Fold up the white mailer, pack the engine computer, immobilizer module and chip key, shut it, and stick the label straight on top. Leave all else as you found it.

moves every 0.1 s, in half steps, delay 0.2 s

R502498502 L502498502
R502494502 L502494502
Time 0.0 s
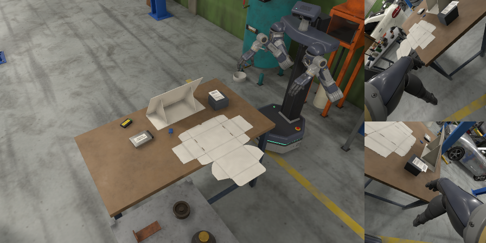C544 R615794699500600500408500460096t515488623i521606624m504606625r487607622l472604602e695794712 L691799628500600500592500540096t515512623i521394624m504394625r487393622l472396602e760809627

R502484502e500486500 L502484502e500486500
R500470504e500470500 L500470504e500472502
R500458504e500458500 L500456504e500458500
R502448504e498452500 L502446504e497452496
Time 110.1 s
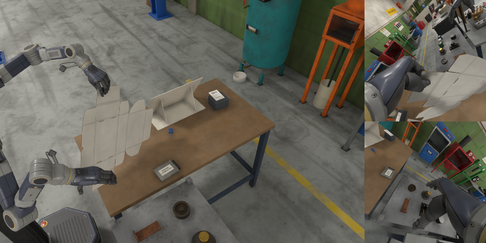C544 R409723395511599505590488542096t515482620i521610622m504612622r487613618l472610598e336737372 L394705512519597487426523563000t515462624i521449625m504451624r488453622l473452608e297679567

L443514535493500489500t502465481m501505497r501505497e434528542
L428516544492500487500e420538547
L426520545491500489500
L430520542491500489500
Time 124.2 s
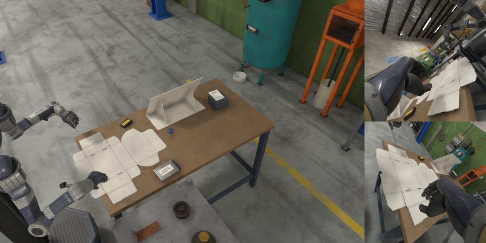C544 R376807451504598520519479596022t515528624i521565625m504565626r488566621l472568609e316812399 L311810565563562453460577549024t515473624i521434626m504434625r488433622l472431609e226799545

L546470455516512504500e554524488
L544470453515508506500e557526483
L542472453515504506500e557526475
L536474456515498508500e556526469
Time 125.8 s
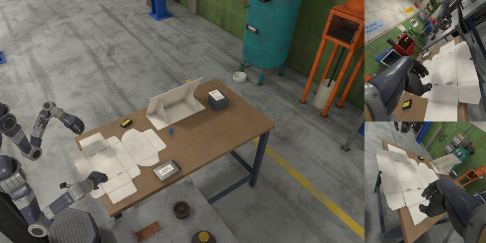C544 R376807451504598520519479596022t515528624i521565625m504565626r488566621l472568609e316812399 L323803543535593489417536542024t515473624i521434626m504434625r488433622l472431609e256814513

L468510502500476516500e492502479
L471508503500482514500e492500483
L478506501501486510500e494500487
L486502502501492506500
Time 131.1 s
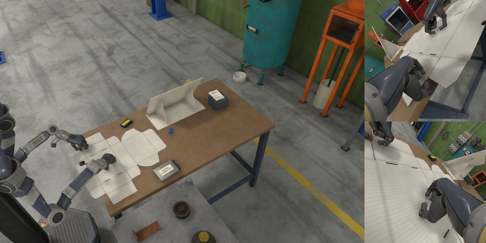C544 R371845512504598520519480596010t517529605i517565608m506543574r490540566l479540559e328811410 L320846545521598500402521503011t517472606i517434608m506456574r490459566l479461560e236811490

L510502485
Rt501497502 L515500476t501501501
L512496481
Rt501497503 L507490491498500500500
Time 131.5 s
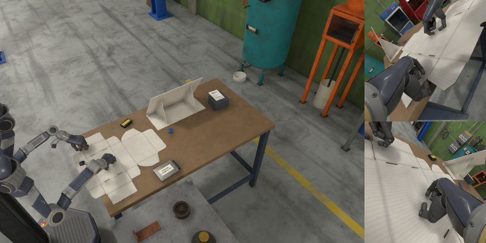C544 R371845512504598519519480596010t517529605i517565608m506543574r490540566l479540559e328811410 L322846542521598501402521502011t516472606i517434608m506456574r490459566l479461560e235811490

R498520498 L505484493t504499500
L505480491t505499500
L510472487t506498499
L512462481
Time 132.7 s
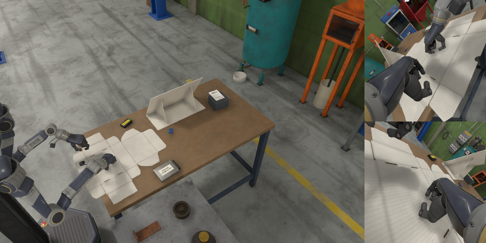C544 R371845512505598520519480596010t517529606i517565608m506543574r490540566l479540559e328811410 L332829526521598500402521502011t518471606i517434608m506456574r490459566l479461560e234811494

L529536457
L527544461
L520544472
Rt501494504 L512538481
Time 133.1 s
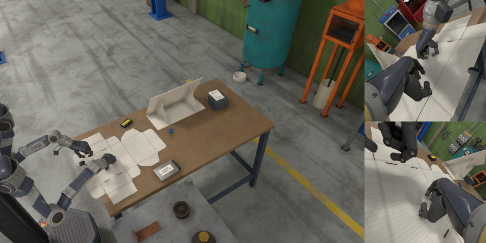C544 R371845512505598520519480596010t517529606i517565608m506543574r490540566l479540559e328811410 L339836517521598500402521502011t518471606i517434608m506456574r490459566l479461560e233811496

L507530491
L502520496
L500490502
R498514498 L495456509
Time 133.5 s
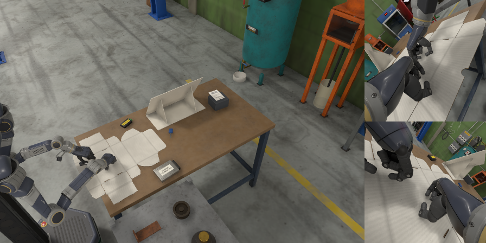C544 R371845512505598520519480596011t517529606i517565608m506543574r490540566l479540559e328811410 L340842514521598500402521502011t518471606i517434608m506456574r490459566l479461560e232811496

R498476496t501494503 L487434521
R501432490t501493503e517494492 L478424532
R510404471t500499500 L466426546
R511410447t499504498 L458438559500502500500
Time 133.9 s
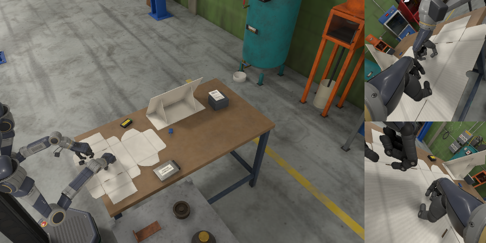C544 R372839511504598520519480596016t518524609i517565608m506543574r490540566l479540560e330810410 L338830518521598500402521502011t518471606i517434608m506456574r490459566l479461560e234812497

R513434423t499505497 L471458569500510500500
R520458406 L491476573500518502500
R523470398 L501484577500522502500
R523472396 L501484571500522500500
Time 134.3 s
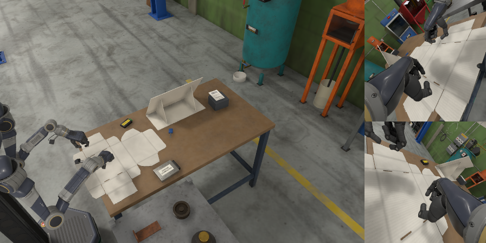C544 R375824495505598521519479596012t517528607i517565608m506543574r490540566l479540560e326811405 L333820533521598498403521509011t518471606i517434608m506456574r490459566l479461560e243814500

R523470394 L499490542500514500500
R520472402e493496477 L496496514
R510482437
hold
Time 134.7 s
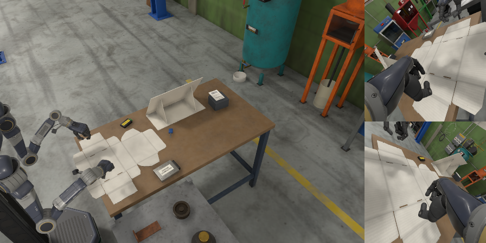C544 R380818474504598521519478596011t517528606i517565608m506543574r490540566l479540560e320812402 L333818543520598496404521519011t518471606i517434608m506456574r490459566l479461560e253815508

hold
hold
hold
hold
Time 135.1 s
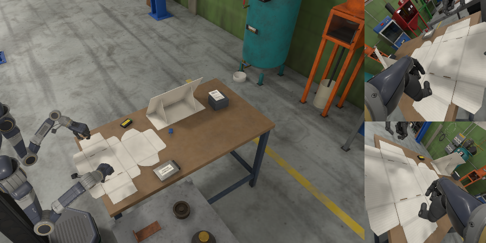C544 R381817471504598521519479596011t517528606i517565608m506543574r490540566l479540560e321811401 L333818543520598496404521519011t518471606i517434608m506456574r490459566l479461560e253815508

hold
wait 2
R490516467500514500500 L537496478
R484536436500526500500 L574492459
R485554438500524500500 L587490450
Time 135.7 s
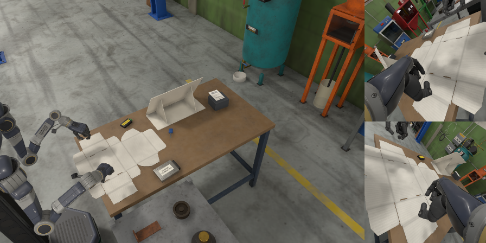C544 R381817470504598520520479596011t517528606i517565608m506543574r490540566l479540560e316813402 L334818542520598496404520519011t518471606i517434608m506456574r490459566l479461560e253815509

R489570456500516500500 L587490450
R493578477498508500500 L585500448
R497576494 L581514447
R498566498 L563540447
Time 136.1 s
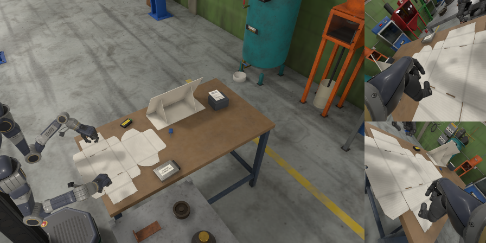C544 R378831459507598520535478591011t517528606i517565608m506543574r490540566l479540560e297814419 L353816531520598496404520519011t518471606i517434608m506456574r490459566l479461560e262814514

R496552498 L544566451
R496538500 L525584461
R498528500 L513588475
R498516500 L506580487
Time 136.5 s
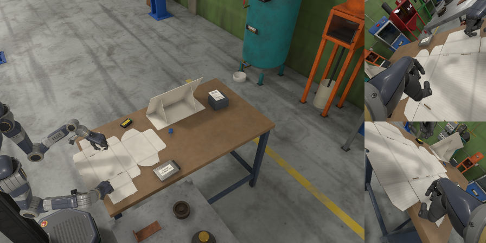C544 R378844458507598519535479591011t517528606i517565608m506543574r490540566l479540560e293814424 L365827521519598496404520519011t518471606i517434608m506456574r490459566l479461560e262814513

L500568496
L500552500
L500538500
R498508502 L498520500
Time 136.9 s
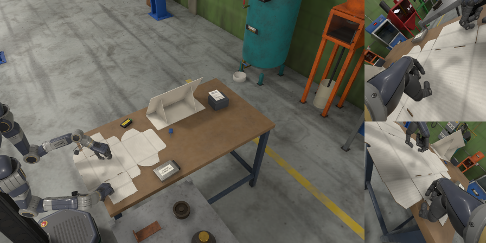C544 R378846458508598518535480591011t517529606i517565608m506543574r490540566l479540560e293813423 L366843518520598496404520519011t518471606i517434608m506456574r490459566l479461560e258814511

R495508507t501499501
R490506517 Lt500501501
R483504526t502499501
R485500520 L498514500t500502501
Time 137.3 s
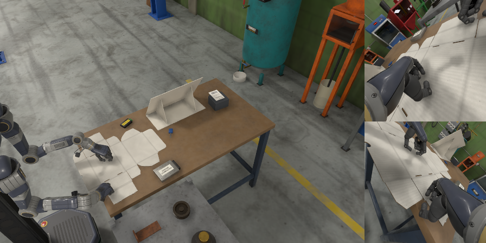C544 R377846458508598518535480591011t516528606i517565608m506543574r490540566l479540560e292813424 L367845518520598497404520519010t517471606i517434608m506456574r490459566l479461560e258814511

R493494511t503499501
R495488509t504500501
R493480511t505500500
R490470513t505501499
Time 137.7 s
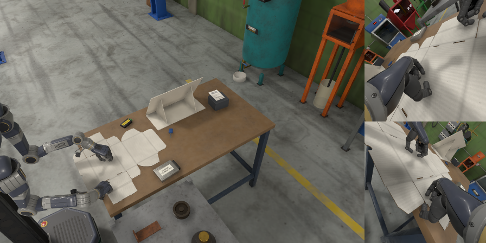C544 R376845461508598518535480591013t515527608i517565608m506543574r490540566l479540560e291813425 L367845519520598497404520519011t517472606i517434608m506456574r490459566l479461560e258814511

R488460519t504502498e497498506 L496514498t501501502
R485454522t500502499
R480452528t498501500 Lt502501502
R474456535t498500500
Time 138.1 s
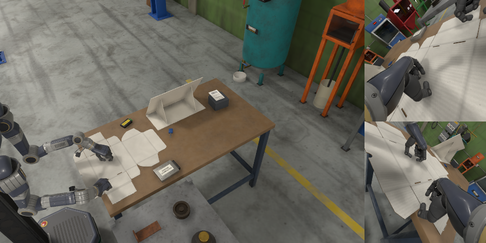C544 R374838464508598519535479591012t520528607i517565608m506543574r490540566l479540560e290813426 L367845519520598497404520519011t516472606i517434608m506456574r490459566l479461560e258814512

R471464543 Lt502502502
R468476548
R466488550
R464508550e460486527
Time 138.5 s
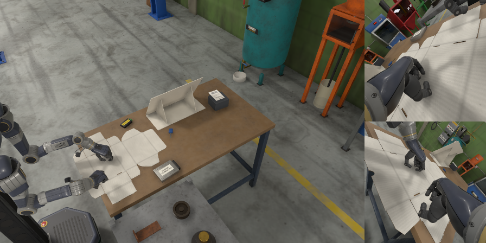C544 R368830472508598519535480591011t518528607i517565608m506543574r490540566l479540560e287812426 L367845519520598497404520519011t517472606i517434608m506456574r490459566l479461560e258814512

R466524546e456482531
R471536543e457480525
R473542537
R480542528
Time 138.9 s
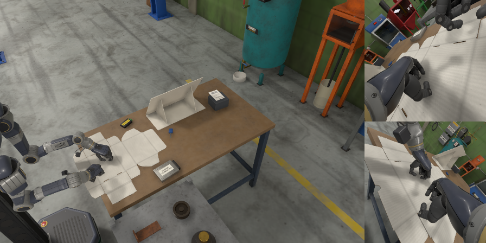C544 R361833483507598519535480591011t518528607i517565608m506543574r490540566l479540560e279809432 L367845519520598497404520519011t517471606i517434608m506456574r490459566l479461560e258814512

R488538519 Lt502502503
R493532509
R496520503
R500488496
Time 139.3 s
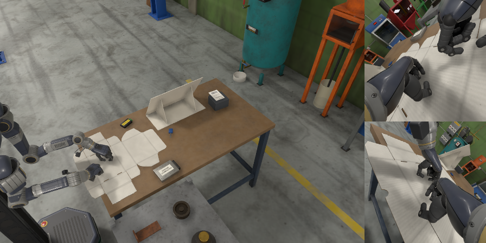C544 R357841489507598519535480591011t518528607i517565608m506543574r490540566l479540560e274806433 L367845519520598497404520519011t517471606i517434608m506456574r490459566l479461560e258814512

R507456491e512506501 L497508496
R515432480e527512497 L494470497
R522424466e544522485 L492426503
R532426450e564528470 L478402517t500500499
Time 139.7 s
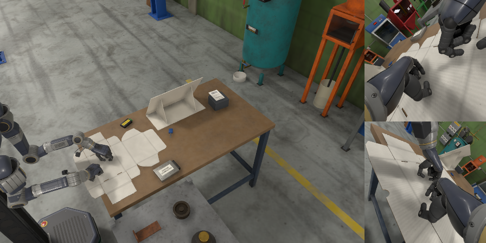C544 R358837488508598519535479591011t518528607i517565608m506543574r490540566l479540560e277808433 L366845519519598496404520519011t518472607i517434608m506456574r490459566l479461560e258814512

R542438441 L458412527t499499498
R544460453502494500500 L448440532
R542482471500488500500 L443468535t499499499
R543492479500484502500 L441480537
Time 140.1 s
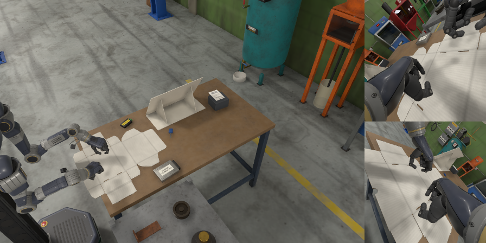C544 R366822477508598519535479591011t518528607i517565608m506543574r490540566l479540560e294814421 L361826523521598496404521519012t518472607i517434608m506456574r490459566l479461560e259814512

R553490476500482500500e616484393 L432478546
R561486475502480500500 L419472555
R542488485502486500500 L412470560
R515494494 L414472558
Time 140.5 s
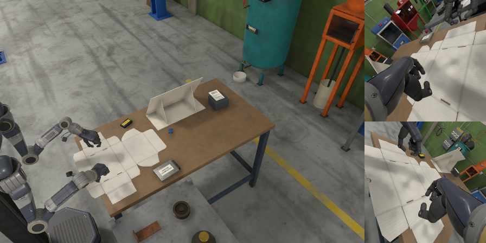C544 R377820472505598519523480595012t518528607i517565608m506543574r490540566l479540560e318811398 L347821533521598496404521519011t518472607i517434608m506456574r490459566l479461560e254815509

L443482537
R498498500 L476494513
hold
hold
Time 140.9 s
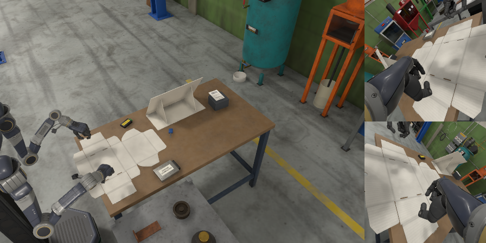C544 R380819471503598520519479596012t518528607i517565608m506543574r490540566l479540560e321810396 L333816542521598496404521519011t518472607i517434608m506456574r490459566l479461560e253815508

hold
hold
R491494541 L465516510500488500500
R486490585 L435536518500476500500
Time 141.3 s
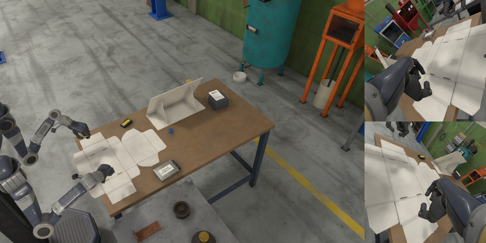C544 R381819471504598520519479596012t518528607i517565608m506543574r490540566l479540560e322810396 L333816542520598496404521519011t518472607i517434608m506456574r490459566l479461560e253815508

R484490601 L435558518500478500500
R484490601 L454572513500486500500
R482498601 L477578507500492500500
R480512596502502498500 L494576501
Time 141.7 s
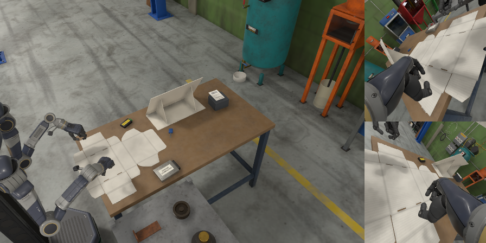C544 R378817488503598520519480596012t518528607i517565608m506543574r490540566l479540560e334807400 L322826546521598499402521506011t518472607i517434608m506456574r490459566l479461560e242813496

R474540579e514498532 L498564500
R470566561 L498550498
R473584539 L498538498
R481588524500502500500 L498528498
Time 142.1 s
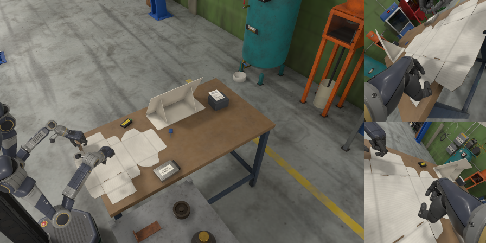C544 R374823507504598520519480596012t518528607i517565608m506543574r490540566l479540560e338806407 L320841547520598499402520504011t518472607i517434608m506456574r490459566l479461560e239812492

R491580511 L498516498
R496568503
R498552500
R498538500 Lt500501501
